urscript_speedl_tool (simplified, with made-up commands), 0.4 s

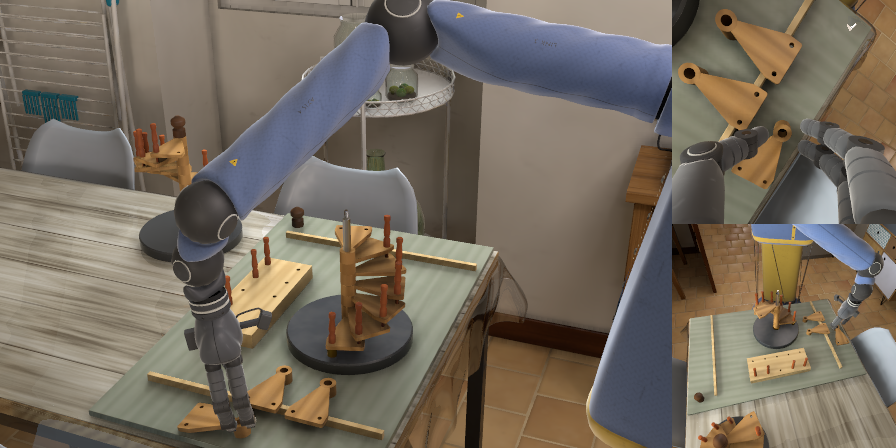R -183 919 1141, 16 98 -7, 10 -9 -99, 39, tips 0 -31 176, 15 31 178, -15 30 178. Base. Camera 1735, -1 46 89, 100 3 0

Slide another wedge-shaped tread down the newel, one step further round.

speedl(in_tool([-0.003, -0.004, 0.012, 0.01, -0.02, 0.00]), a=5)
rq_move(189)
set_thumb([0.000, 0.000, 0.000])
set_index([0.000, 0.000, 0.000])
set_middle([0.000, 0.000, 0.000])
set_base([0.000, 0.000, 0.000])
